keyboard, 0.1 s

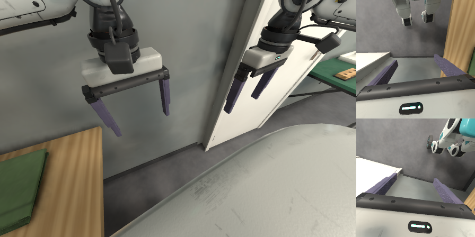R 220 268 308, 0 100 0, -86 0 -52, 128. L -95 250 211, 0 100 0, -86 0 -52, 128. Base. Head -31 49. Camera 1330, 0 76 65, 100 0 0

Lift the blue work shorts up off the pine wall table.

B 0 0 0.1
